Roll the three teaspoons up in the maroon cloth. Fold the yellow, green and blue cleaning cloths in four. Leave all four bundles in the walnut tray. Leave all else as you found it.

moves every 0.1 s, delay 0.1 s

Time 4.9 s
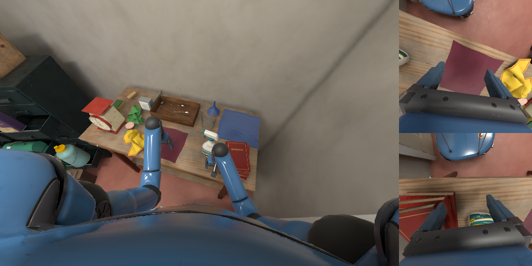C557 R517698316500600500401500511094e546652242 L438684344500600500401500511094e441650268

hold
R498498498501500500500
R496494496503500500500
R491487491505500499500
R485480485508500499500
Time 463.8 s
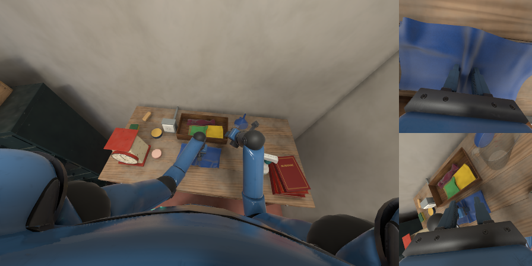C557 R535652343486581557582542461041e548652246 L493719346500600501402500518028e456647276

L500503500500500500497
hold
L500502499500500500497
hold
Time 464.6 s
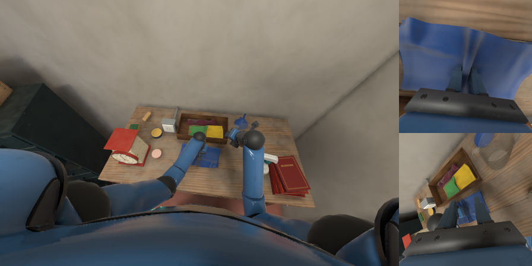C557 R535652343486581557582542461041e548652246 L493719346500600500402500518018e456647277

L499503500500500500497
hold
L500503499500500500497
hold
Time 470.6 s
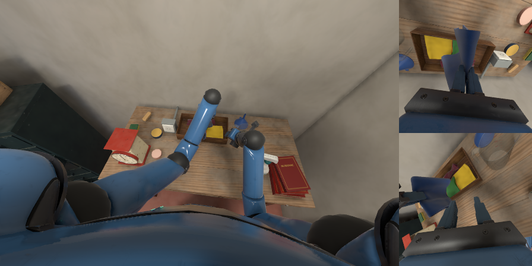C557 R535652343486581557582542461041e548652245 L498653377485596523402483508010e471629301

L504494524494501497497
L504494524494500497500
L505494525494500497500
L505493525494500496500
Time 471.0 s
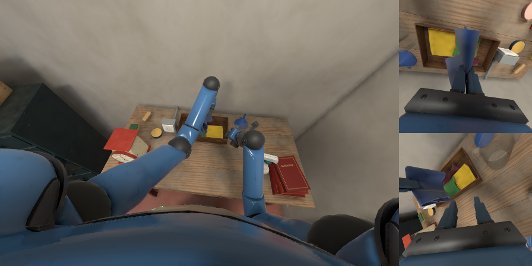C557 R535652343486581557582542461041e548652245 L500651388489598514401487510010e473616313

L505493523494500496500
L503495517496500497500
L501497510498500498500
L501499504
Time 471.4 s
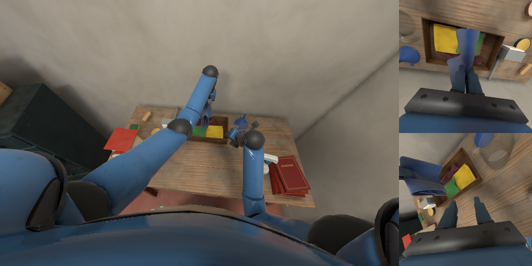C557 R535652343486581557582542461041e548652245 L501649397493600506401493511010e474603321

L500498501500500500500
L500499499
hold
hold
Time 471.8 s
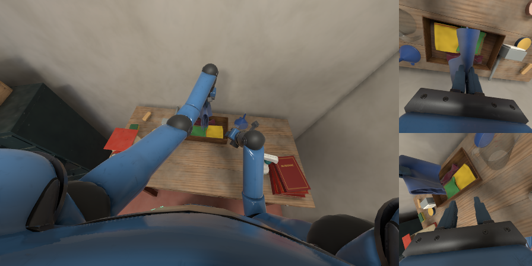C557 R535652343486581557582542461041e548652246 L502649398493600505401493511010e474602322

hold
hold
hold
hold
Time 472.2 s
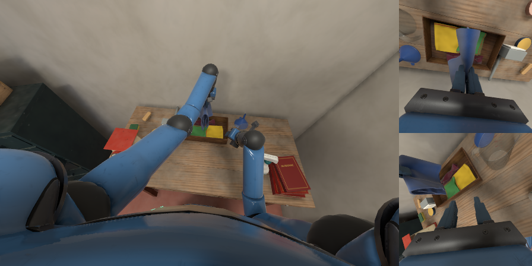C557 R535652343486581557582542461041e548652245 L502649398493600505401493511010e474602322

hold
hold
hold
hold
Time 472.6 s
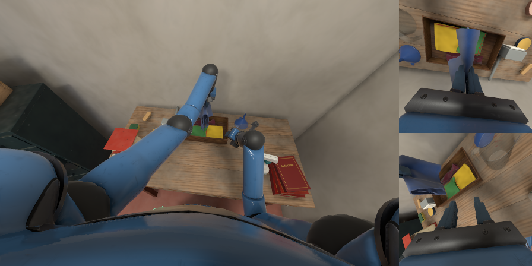C557 R535652343486581557582542461041e548652245 L502649398493600505401493511010e474602322

hold
hold
hold
hold
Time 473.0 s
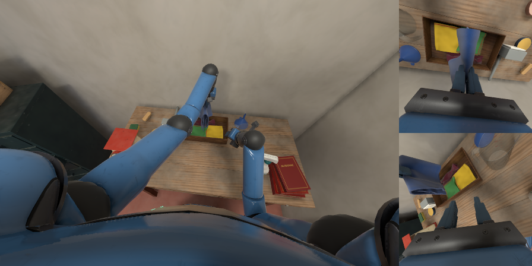C557 R535652343486581557582542461041e548652245 L502649398493600505401493511010e474602322

L501498500500500499500
L502497501500501498500
L503495503500501497500
L504493505499500497500
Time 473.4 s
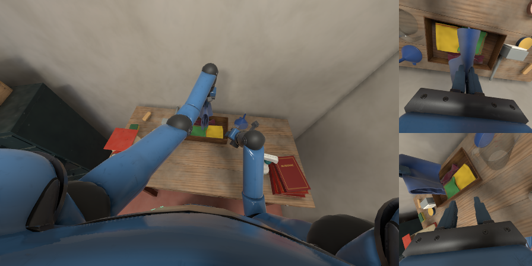C557 R535652343486581557582542461041e548652245 L502648398495600505401494512010e474602322

L505492505499500496500
L505492505500501496500
L504494504
L503496502500500498500
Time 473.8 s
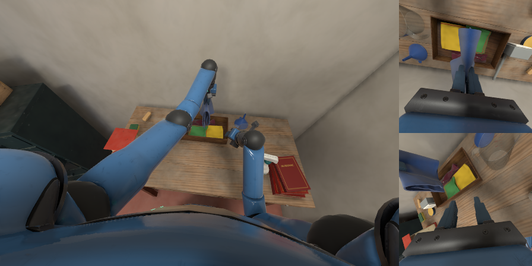C557 R535652343486581557582542461041e548652245 L505645401500600505401499512010e474597325

hold
L500499500500500499497
L500499500500500500497
L500499500500500500497
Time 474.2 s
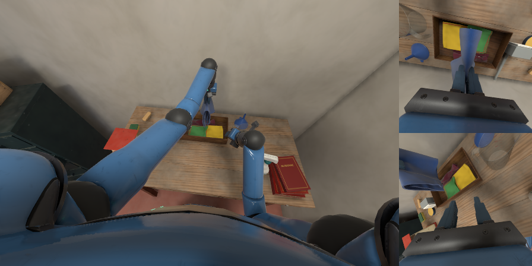C557 R535652343486581557582542461041e548652245 L505645401501600505401500512010e474596325

L500500499500500500497
hold
L500499500500500500497
L500499500
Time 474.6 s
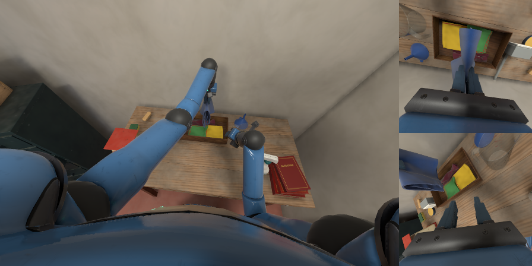C557 R535652343486581557582542461041e548652245 L505645401501600505401500512010e474596325

hold
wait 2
R500501500 L500501500
R500506500e500507499 L500506500e500507500
R500513499e500514499 L500512499e500515500
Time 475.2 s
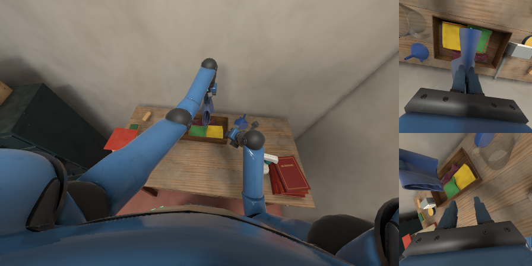C557 R535652343486581557582542461041e548653245 L505645401501600505401500512010e474597325

R500519500e500519499 L500519499e500520500
R500523500e500520497 L500524500e500521500
R500525500e500520496 L500525500e500521500
R500522500e500520498 L500521500e500520500
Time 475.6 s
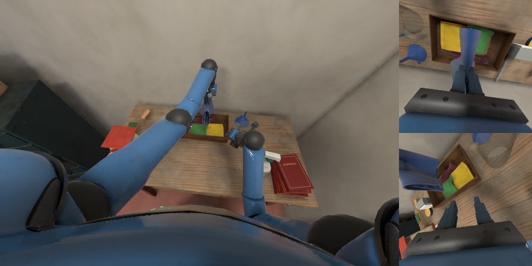C557 R535653343486581557582542461041e548653244 L505646401501600505401500512010e474598325

R500519499e500520499 L500519500e500520500
R500518499e500520500 L500518500500500499497e500520500
R500519499e500520500 L500518500e500520500
R500519500e500520500 L500518500500500500497e500520500
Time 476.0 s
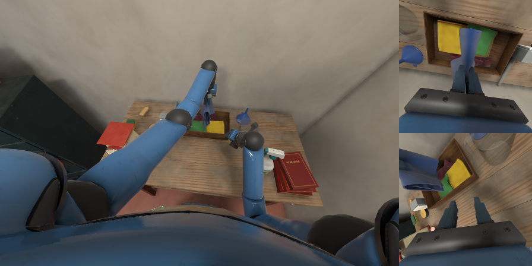C557 R535654343486581557582542461041e548653244 L505647401501600505401501512010e474598325

R500519500e500520500 L500519500500500500497e500520500
R500519500e500520500 L500519500500500500497e500520500
R499518500e500520500 L500518499500500500497e500520500
R499518500e500519500 L500518499e500520500
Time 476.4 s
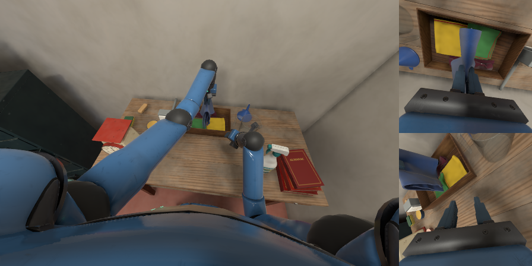C557 R535654343486581557582542461041e548653244 L505646401501600505401500512010e474598325

R500515499e500519501 L500516500500500500497e500519500
R500510499e500516504 L500510500e500515501
hold
L500499500500500499497
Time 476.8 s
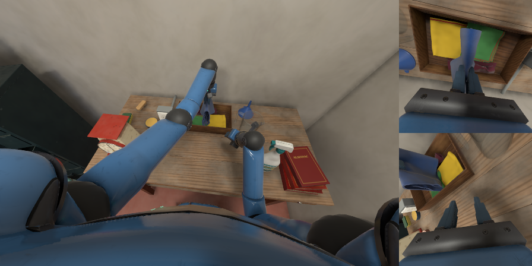C557 R534652342486581557582542461041e548652245 L505645401501600505401500512010e474596325

L500499499500500499497
L500500499500500500497
L500500499500500500497
hold
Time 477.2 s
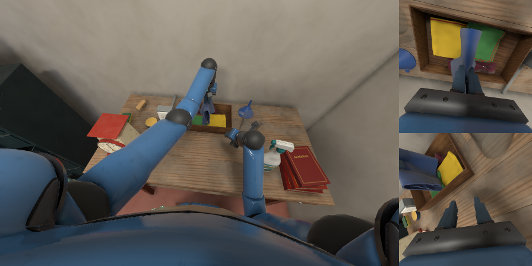C557 R534652343486581557582542461041e548652245 L505644401501600505401501512010e474597325

hold
L500500500
hold
hold
